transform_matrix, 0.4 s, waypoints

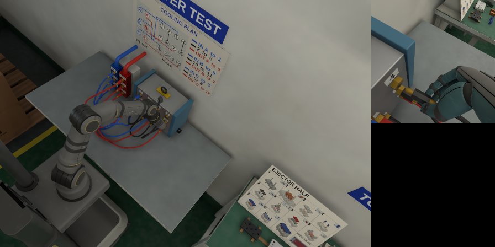R 549 -68 181, 36 37 -86, -3 -91 -41, 10, tips 12 28 104, 18 52 105, 3 50 106. Base. Camera -78 -442 1392, 51 19 -84, 61 -77 19
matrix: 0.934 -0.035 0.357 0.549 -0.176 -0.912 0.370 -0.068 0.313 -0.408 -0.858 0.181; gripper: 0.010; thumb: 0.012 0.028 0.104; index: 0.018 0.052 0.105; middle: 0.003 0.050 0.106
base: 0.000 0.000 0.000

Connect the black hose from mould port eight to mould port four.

matrix: 0.922 -0.071 0.381 0.558 -0.216 -0.910 0.353 -0.067 0.322 -0.408 -0.854 0.180; gripper: 0.000; thumb: 0.015 0.049 0.096; index: 0.017 0.039 0.100; middle: 0.004 0.042 0.102
